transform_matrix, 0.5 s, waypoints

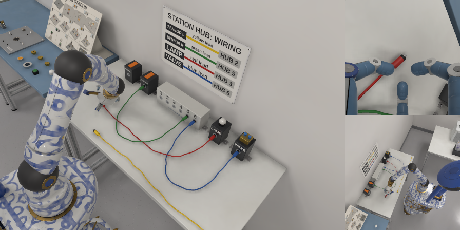R 479 274 46, 10 60 -79, 91 27 32, 29, tips 0 -23 133, 19 12 133, -20 11 133. Base. Camera -17 -563 970, 53 43 -73, 68 -73 6
matrix: -0.401 0.910 0.104 0.479 0.756 0.265 0.598 0.274 0.517 0.318 -0.795 0.046; gripper: 0.029; thumb: 0.000 -0.023 0.133; index: 0.019 0.012 0.133; middle: -0.020 0.011 0.133
base: 0.000 0.000 0.000

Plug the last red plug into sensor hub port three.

matrix: -0.412 0.907 0.083 0.476 0.756 0.290 0.587 0.283 0.508 0.305 -0.805 0.033; thumb: 0.000 -0.022 0.133; index: 0.019 0.011 0.133
